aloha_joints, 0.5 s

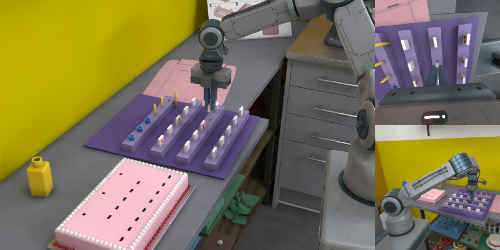R joints -107 -62 -115 93 -61 67 104, 522 -308 84, 0 0 -100, -99 11 0, 7. Torso joints 463. Base. Camera 218 1014 804, 24 -83 -50, -96 -27 0
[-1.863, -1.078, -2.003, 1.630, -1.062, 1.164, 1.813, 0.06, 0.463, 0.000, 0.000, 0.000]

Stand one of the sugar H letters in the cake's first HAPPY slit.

[-1.957, -0.961, -1.932, 1.711, -0.971, 1.198, 1.973, 0.04, 0.463, 0.000, 0.000, 0.000]
